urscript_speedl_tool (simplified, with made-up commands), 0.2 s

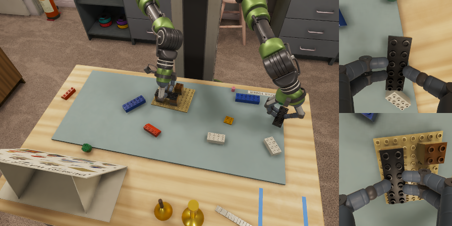R -60 755 667, 0 100 5, 34 -4 94, 15, tips 0 -15 127, 12 17 129, -12 17 130. L 365 764 542, 0 100 0, 84 0 -54, 21, tips 0 19 129, 12 -19 131, -12 -19 131. Base. Camera 816, -5 80 60, 100 6 0

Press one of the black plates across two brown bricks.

right: speedl(in_tool([0.000, -0.001, -0.024, 0.00, 0.00, 0.00]), a=5)
right: rq_move(222)
right: set_thumb([0.000, -0.021, 0.001])
right: set_index([0.000, 0.019, 0.000])
right: set_middle([0.000, 0.024, 0.000])
left: speedl(in_tool([-0.002, 0.002, 0.002, 0.00, 0.00, 0.00]), a=5)
left: rq_move(242)
left: set_thumb([0.000, -0.006, -0.005])
left: set_index([0.000, 0.000, 0.000])
left: set_middle([0.000, 0.005, -0.003])
set_base([0.000, 0.000, 0.00])
